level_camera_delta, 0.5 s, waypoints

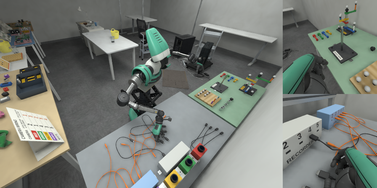R 186 943 468, 36 87 -34, -67 -1 -74, 17, tips 17 25 107, 17 69 108, 6 43 74, -10 40 66, -21 39 59. L 732 756 1232, 22 87 -44, -90 1 -44, 72, tips 15 12 123, 15 -106 124, 6 -43 75, -10 -40 66, -21 -39 60. Base. Camera 1748, 2 68 74, 100 -2 0

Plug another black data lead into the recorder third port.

R504519487501502499500t500500500i500500500m500500499r500500500l500500500 L500500500500500500499t500500500i500500500m500500500r500500501l500500500 B500500500
